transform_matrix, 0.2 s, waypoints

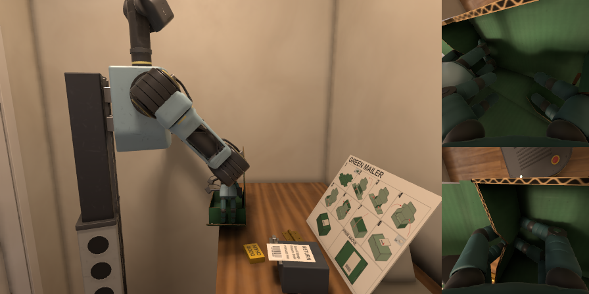R 328 -6 799, -13 -35 -93, 31 87 -37, 0, tips 18 -3 127, 19 12 128, -19 3 124, -19 -11 127. L 398 103 837, 10 -69 -72, 52 65 -55, 52, tips 20 34 117, 19 -34 118, -19 -35 118, -19 34 118. Base. Camera 19 -887 1260, 30 94 -19, 95 -31 -1
right matrix: -0.941 0.312 -0.131 0.328 0.339 0.873 -0.351 -0.006 0.005 -0.374 -0.927 0.799; gripper: 0.000; thumb: 0.018 -0.003 0.127; index: 0.019 0.012 0.128; middle: -0.019 0.003 0.124; ring: -0.019 -0.011 0.127
left matrix: -0.848 0.520 0.101 0.398 0.318 0.653 -0.687 0.103 -0.423 -0.551 -0.720 0.837; gripper: 0.052; thumb: 0.020 0.034 0.117; index: 0.019 -0.034 0.118; middle: -0.019 -0.035 0.118; ring: -0.019 0.034 0.118
base: 0.000 0.000 0.000

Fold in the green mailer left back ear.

right matrix: -0.941 0.317 -0.120 0.327 0.339 0.874 -0.349 -0.007 -0.006 -0.369 -0.929 0.792; thumb: 0.019 0.012 0.117; index: 0.019 0.019 0.133; middle: -0.019 -0.004 0.120; ring: -0.019 0.003 0.121
left matrix: -0.872 0.489 0.033 0.391 0.357 0.680 -0.641 0.179 -0.336 -0.547 -0.767 0.887; gripper: 0.024; thumb: 0.019 0.025 0.112; index: 0.019 -0.022 0.111; middle: -0.019 -0.022 0.111; ring: -0.019 0.022 0.111
base: 0.000 0.000 0.001
